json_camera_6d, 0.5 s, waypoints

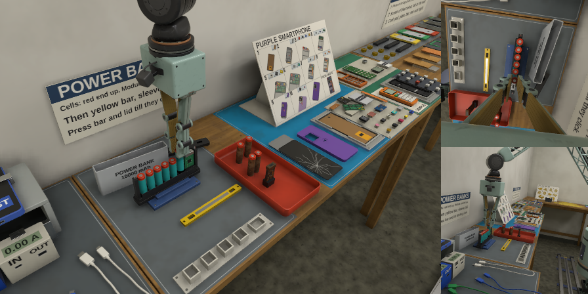R -101 -4 779, -2 79 61, -66 -47 58, 16. Camera 597, 3 -79 -61
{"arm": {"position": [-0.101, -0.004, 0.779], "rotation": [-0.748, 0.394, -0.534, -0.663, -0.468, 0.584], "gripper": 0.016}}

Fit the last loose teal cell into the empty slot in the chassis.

{"arm": {"position": [-0.101, 0.015, 0.795], "rotation": [-0.748, 0.390, -0.537, -0.663, -0.476, 0.578], "gripper": 0.000}}
